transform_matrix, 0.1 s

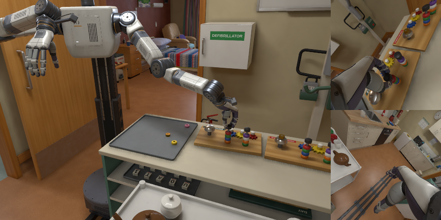R 624 21 448, 0 0 -100, 100 0 0, 96, tips 15 -12 123, 21 106 124, 4 106 125, -13 107 122, -28 104 102. L 428 738 117, 0 0 -100, 59 -81 0, 22, tips 15 -28 125, 24 -65 126, 7 -66 125, -10 -40 66, -21 -39 60. Base. Camera 1474 485 640, -92 -5 -39, -4 100 -2
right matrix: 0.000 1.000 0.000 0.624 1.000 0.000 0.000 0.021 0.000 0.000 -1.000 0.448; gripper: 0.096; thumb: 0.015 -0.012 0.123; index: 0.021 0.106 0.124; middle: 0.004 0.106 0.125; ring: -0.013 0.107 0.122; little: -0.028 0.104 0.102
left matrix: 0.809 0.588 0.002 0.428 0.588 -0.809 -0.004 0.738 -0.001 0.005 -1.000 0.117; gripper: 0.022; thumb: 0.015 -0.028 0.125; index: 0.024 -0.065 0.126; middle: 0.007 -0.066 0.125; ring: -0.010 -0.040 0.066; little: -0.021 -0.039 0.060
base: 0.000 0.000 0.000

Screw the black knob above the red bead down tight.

right matrix: 0.000 1.000 0.000 0.625 1.000 0.000 0.000 0.021 0.000 0.000 -1.000 0.448
left matrix: 0.809 0.587 0.002 0.429 0.587 -0.809 -0.005 0.738 -0.001 0.005 -1.000 0.118; gripper: 0.005; thumb: 0.016 -0.041 0.121; index: 0.023 -0.059 0.124; middle: 0.006 -0.060 0.123; ring: -0.010 -0.040 0.063; little: -0.021 -0.039 0.057
